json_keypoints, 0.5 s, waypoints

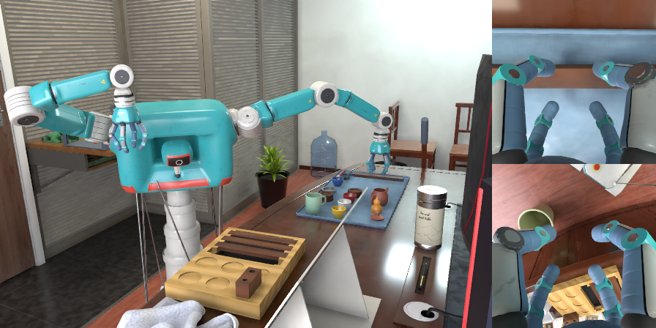R 310 -138 280, -1 0 -100, 24 97 0, 51, tips 0 -32 123, 32 0 123, 0 32 123, -32 0 123. L 14 842 42, 0 -1 -100, -14 99 0, 53, tips 0 33 123, 34 0 123, 0 -33 123, -34 0 123. Base. Camera 1635 3 564, -95 16 -26, 17 98 -3
{"right": {"points": [310.7, -138.1, 400.2, 301.1, -172.2, 280.2, 318.3, -103.5, 280.2], "thumb": [0.0, -32.2, 123.0], "index": [32.0, 0.0, 122.9], "middle": [0.0, 32.0, 122.9], "ring": [-32.0, 0.0, 122.9]}, "left": {"points": [14.4, 842.6, 161.9, 8.7, 878.2, 41.7, 19.1, 805.6, 42.1], "thumb": [0.0, 33.5, 123.0], "index": [33.6, 0.0, 123.4], "middle": [0.0, -33.3, 123.0], "ring": [-33.7, 0.0, 122.8]}, "base": [0.0, 0.0, 0.000]}

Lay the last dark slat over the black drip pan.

{"right": {"points": [310.8, -138.2, 400.2, 301.2, -172.5, 280.2, 318.4, -103.5, 280.2], "thumb": [0.0, -32.1, 123.5], "index": [32.3, 0.0, 123.0], "middle": [0.0, 32.3, 123.0], "ring": [-32.3, 0.0, 123.0]}, "left": {"points": [13.5, 842.5, 140.2, 7.6, 878.4, 20.1, 18.2, 805.3, 20.4], "thumb": [0.0, 33.6, 123.0], "index": [34.2, 0.0, 123.3], "middle": [0.0, -34.0, 122.9], "ring": [-33.5, 0.0, 122.8]}}
